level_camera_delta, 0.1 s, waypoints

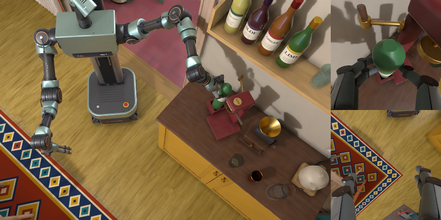R -572 1542 337, 0 100 0, 100 0 9, 126, tips 0 -75 146, 12 74 147, -12 74 147. L 340 1272 615, 69 72 0, 1 -1 -100, 45, tips 0 35 145, 12 -31 147, -12 -25 146. Camera 2383, 3 93 36, 100 -3 0

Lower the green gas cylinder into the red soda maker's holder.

R500501500500500500500 L498536500500498499485t500467488i500530490m500522493
